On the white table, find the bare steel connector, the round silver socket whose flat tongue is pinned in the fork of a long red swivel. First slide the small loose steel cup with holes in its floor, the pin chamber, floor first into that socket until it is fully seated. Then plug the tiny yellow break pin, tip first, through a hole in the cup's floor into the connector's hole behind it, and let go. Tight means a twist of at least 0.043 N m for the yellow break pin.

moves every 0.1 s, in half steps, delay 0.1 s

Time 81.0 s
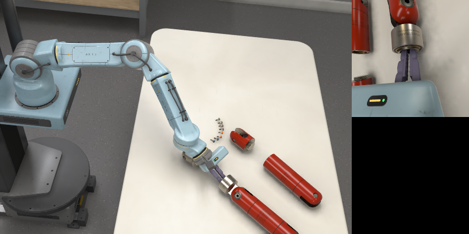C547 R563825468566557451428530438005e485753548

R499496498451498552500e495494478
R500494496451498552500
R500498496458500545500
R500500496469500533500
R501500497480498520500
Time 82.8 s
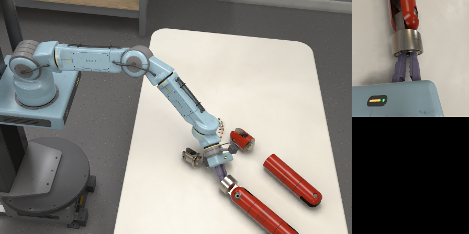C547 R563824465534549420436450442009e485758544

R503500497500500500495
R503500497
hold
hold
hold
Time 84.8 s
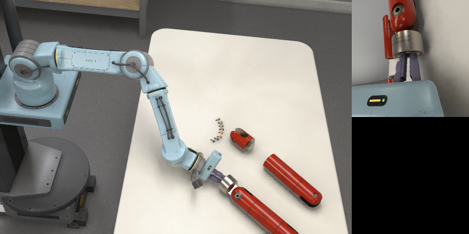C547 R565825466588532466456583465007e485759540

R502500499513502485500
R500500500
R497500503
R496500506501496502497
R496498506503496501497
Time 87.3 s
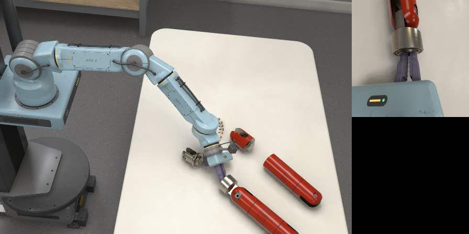C547 R563824466533551420436450442005e485757545

hold
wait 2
R501500497
R504502494497498499500
R506502493
R505500496497498499500
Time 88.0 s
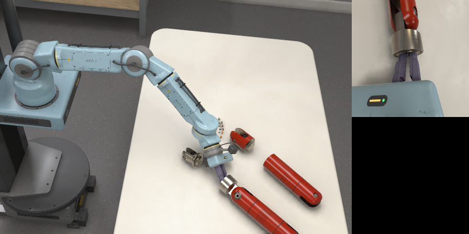C547 R563824465534549420436450442009e486758545

R505500496
R503500497499500498500
hold
hold
R503500497506500493500
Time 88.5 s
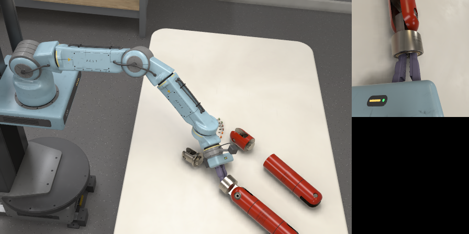C547 R563824465535548420436450442009e486759545

R501500497513500485500
R502500499516500482500
R502500499514502483500
R502500499509502490500
R502500499503500497500
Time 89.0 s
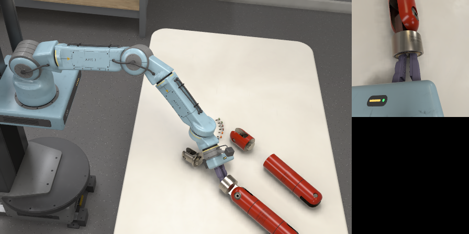C547 R564824465541552425430465438009e485756544

hold
hold
R502500499500500500495
hold
hold
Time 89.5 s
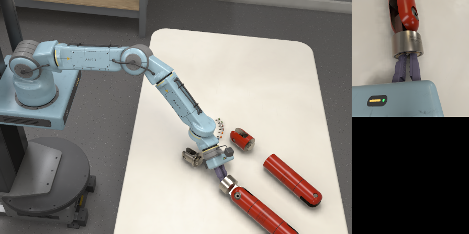C547 R564824465541552425430466438008e485756544

hold
hold
hold
R500500500509500490500
R500502500523502472500
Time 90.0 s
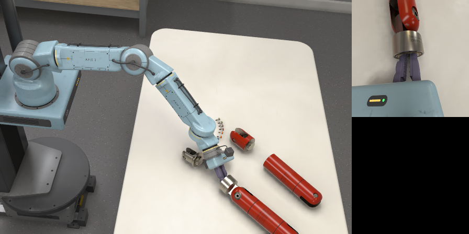C547 R564824465541553426430467437007e485756544

R500504500533502461500
R500504500536502458500
R501504502538502457500
R501504502542502455500e506520513
R503504501544504450500
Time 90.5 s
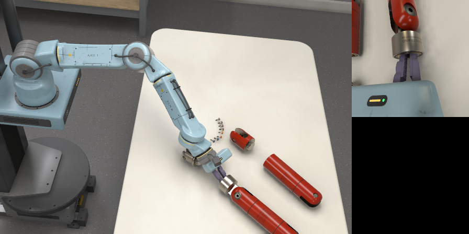C547 R564825465561555443425516435007e486758550

R503504501546504447500
R503502503550502445500
R503502501553502442500
R503500501548504446500
R503500501540504456500
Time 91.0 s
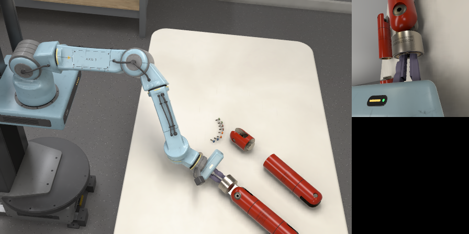C547 R565825466585537463449576459007e485759543

R503500501527502468500
R502500499518500481500
R502500499509500491500
hold
hold
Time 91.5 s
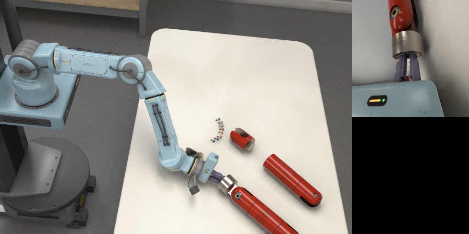C547 R565825466591525468467591476007e484759535

R500500500500500500510
R498502501
R497502503
R496500506500498500500
R496498506501496502497
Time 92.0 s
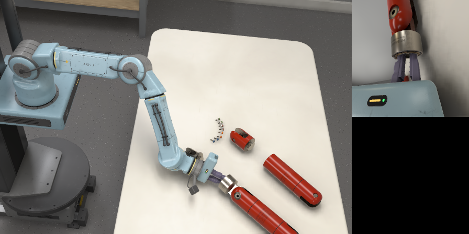C547 R565825466591525468467591476011e484759535

R497498503501496502500
R497500503499496503500
R497500503493496510500
R497498503476496530500
R496500502459496551500
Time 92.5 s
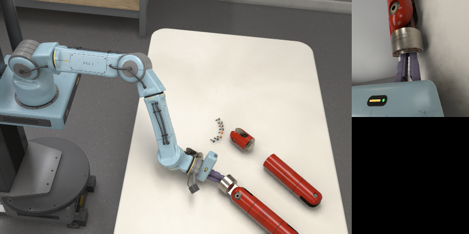C547 R564825467591530470461588471005e483757535

R496500502450496559500
R496500500445496564500
R496500500448498560500e502488534
R497498499452498554500e495474504
R497498497456498550500
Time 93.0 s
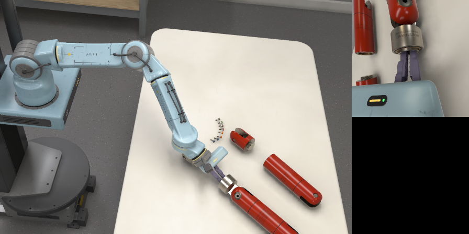C547 R563825468567557452428533439005e486755549

R498498496458498549500
R499496498456498548500e492484466
R499492494454498549500
R500500500456498548500
R499498494464500538500
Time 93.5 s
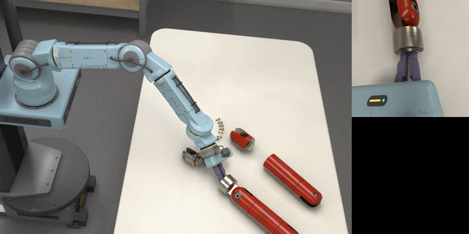C547 R563824467541557429429471436005e484751543

R501500497475500527500
R500500496486498513500
R501500497495498502504
R499500498500500500500
hold
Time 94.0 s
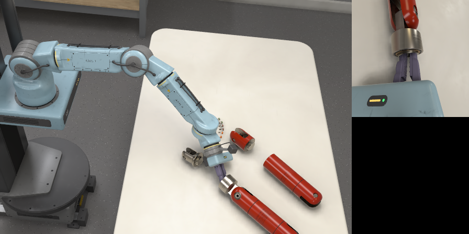C547 R563824466533550420436450442007e485757544

hold
R501500497
R503500497499500498500
R504500494500500496500
R504500494503500492500
R504502494511500484500
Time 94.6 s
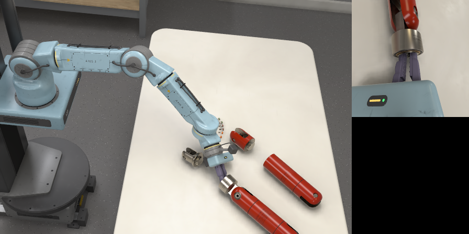C547 R563824465534550420435451442008e485757543

R503502497517500479500
R501502497516500482500
R501502497511500486495
R502502499508500492500
R502502499508500492500
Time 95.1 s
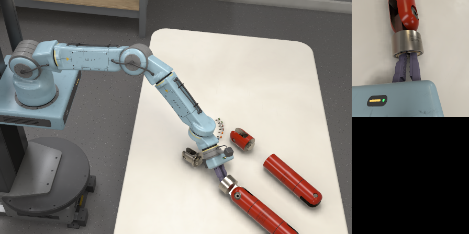C547 R563824465541553426429468437008e485755543

R502502499516502482500
R502502499527502468500
R502504499535502460500
R502506499536502458500
R501506502538502457500
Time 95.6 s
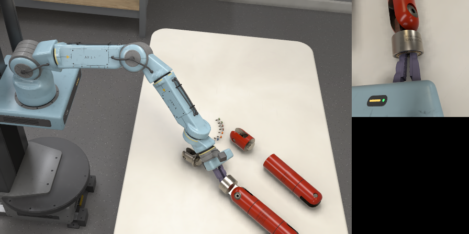C547 R564825465553556436425497434007e485754546

R503504501540504456500
R503504501543504453500
R503504501545502449500
R503502501548502446500
R504502500551502442500
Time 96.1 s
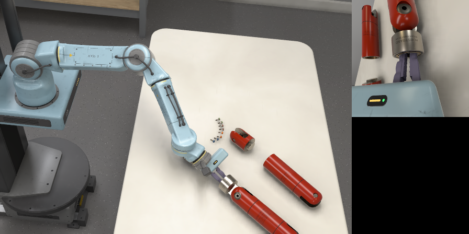C547 R564825466573550453432547444007e486760549

R504500500545504449500
R503500501535502460500
R502500499524502474500
R502500499513502485500
R502500499506500493500
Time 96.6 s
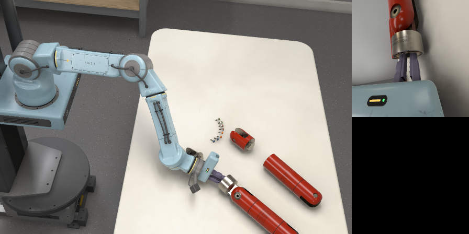C547 R565825466590527467463589472007e484760537

hold
hold
R500502500500502500510
hold
R497502503500498500500
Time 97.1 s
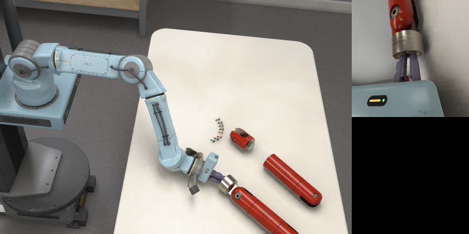C547 R565825466591525468467591476008e484760537

R495500504
R495498504503498501497
R497498503501498502500
R499498503497496503496
R499500503493496510500
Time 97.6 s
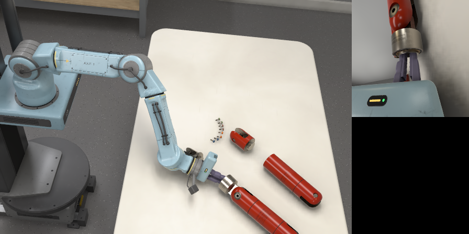C547 R564825467592525469467591476006e484759536

R498500501476498530504
R496500502458496549500
R496500502450496559500
R497500497445498564500e507498551
R497500499446498561500e501484526
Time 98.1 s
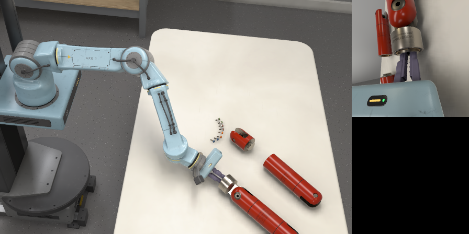C547 R563825467584542465445571456006e486758546

R497498497453498556500e496472500
R497496497456498550500e491466484
R499496498457498547500
R499496498456498550500e493484468
R498496496455498551500
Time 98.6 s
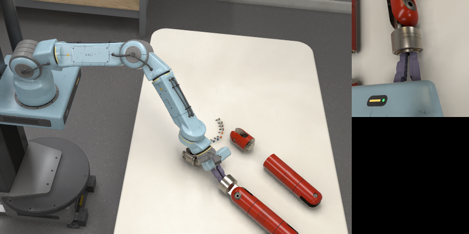C547 R563825467554559440425502434006e484752546

R498498496456500548500
R499500498465500540500
R499500498476498526500
R501498497488498512500
R499500498497500503503
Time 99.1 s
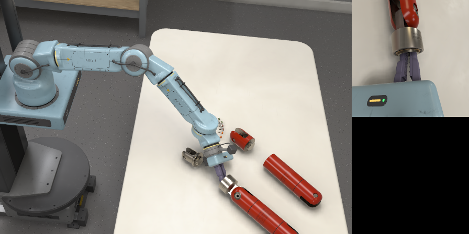C547 R563824466533551421435452441006e485757544

hold
R499500498499500498500
R503500497
R505500496499498498500
R506500493500498496500
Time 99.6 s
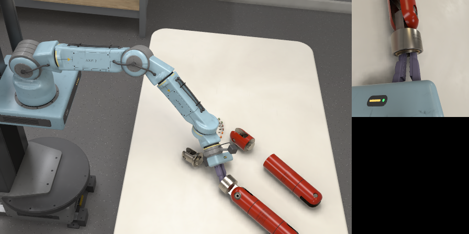C547 R563824466533550420436450442008e485758544

R506502493504500489500
R504502494512500484500
R503502497517500479500
R501502497516500482500
R501500497510500489495
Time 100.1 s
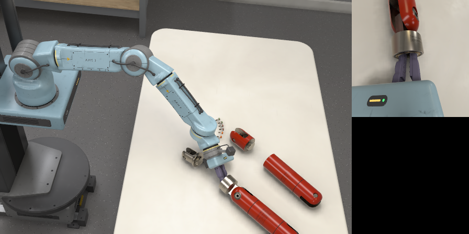C547 R564824465539552424431462438008e485756544

R501500497506502493500
R502500499507502490500
R502502499517500479500
R502504499529500466500
R502504499536502458500
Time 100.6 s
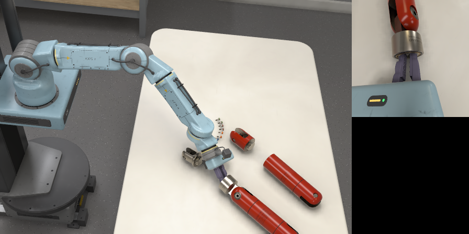C547 R564824465546554430427478435008e485755544

R503506501540504456500
R503504501542504455500
R503504501543504453500
R503504501545504448500
R503502501546502447500
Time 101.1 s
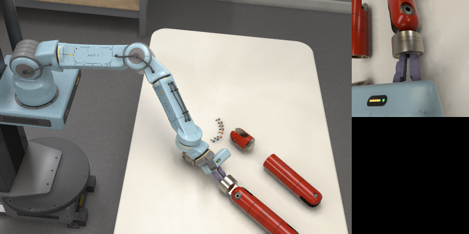C547 R564825465567553448428533439007e487760550

R503502501551502442500
R503502501550504445500
R502500499543504453500
R502500499532502464500
R502500499521500478500
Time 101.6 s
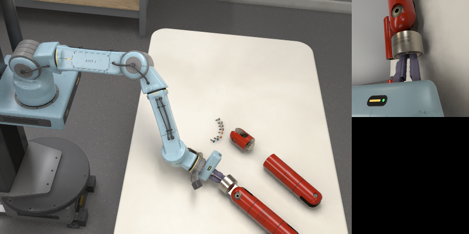C547 R565825466588531465457584467007e485760540

R502500499510500489500
R502500499505502496500
hold
hold
R500502500500500500510
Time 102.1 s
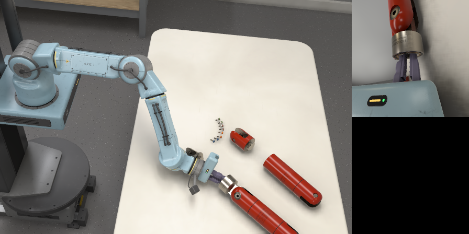C547 R565825466591525467467591476007e484760536

R498502501
R495502504501498502500
R494500507501496502500
hold
R497498503500498500494
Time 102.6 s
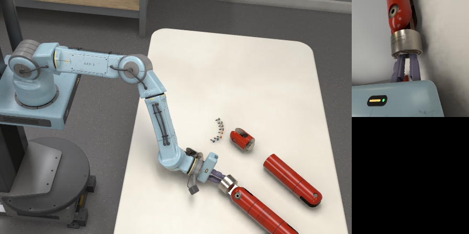C547 R564825466591525468466591476011e484759536

R497498503499498503494
R497498503493496510500
R499500503476496530505
R498500501458496549500
R496500502450496559500
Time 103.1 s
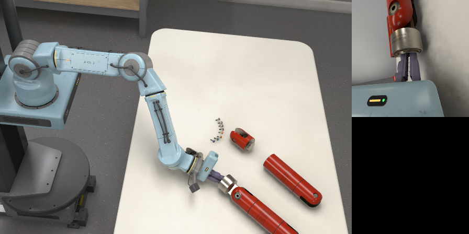C547 R564825467589533469457585468005e484758539

R495500498447498563500
R497498497447498563500e500486530
R498500496453498556500e492470501
R496496495456498550500e491466480
R497496499456498548500
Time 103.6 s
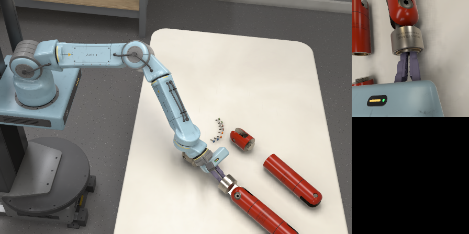C547 R563825467564558449426526438005e485755549

R499496498456498548500e492484471
R498496496455498551500
R499498498455498552500
R501498497465498540500
R498500496476500524500
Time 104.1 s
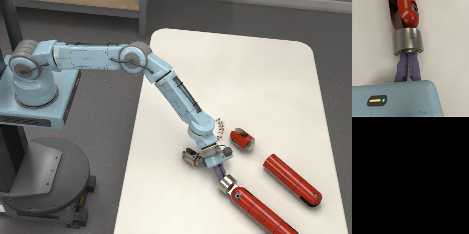C547 R563824466538555426430464438005e484754543

R498500496488500512500
R500500500497500503504
R499498498
hold
R503500497499498498500
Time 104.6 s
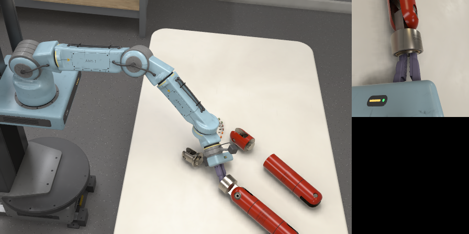C547 R563824466532551420435450442007e485757544

R504500494
R504500494500498496500
R506502493504498489500
R505502496511500484500
R503502497517502479500
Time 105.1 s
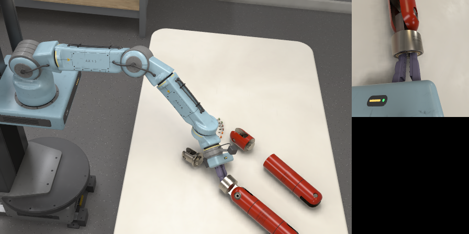C547 R564824465536550421434453441008e485758544

R501502497516502482500
R501502497510500487495
R501500497508500492500
R502502499508500492500
R502502499517502479500
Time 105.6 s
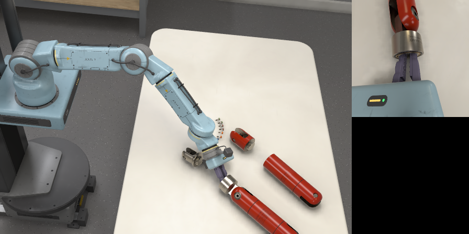C547 R564824465542553426429469437008e485755543

R502504499529502466500
R502506499536502458500
R502506499540504456500
R503504501542504455500
R503504501542502451500
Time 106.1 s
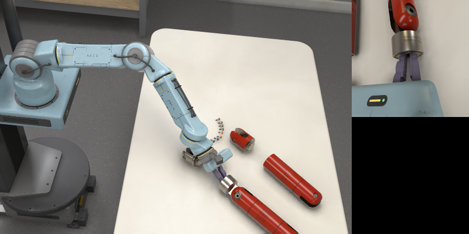C547 R564825465558555440424510435007e486758550

R503504501543502448500
R503502501546502447500
R504502500552504444500
R504502500551504442500
R502500499541502454500
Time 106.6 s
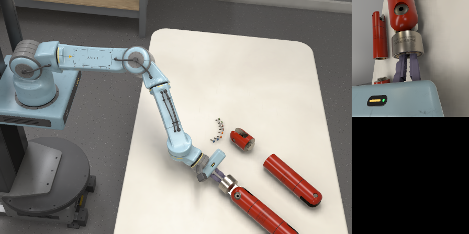C547 R565825466582541460443569455007e486760545

R502500499529502467500
R502500499519502479500
R502500499510502489500
R501500497507500495500
hold
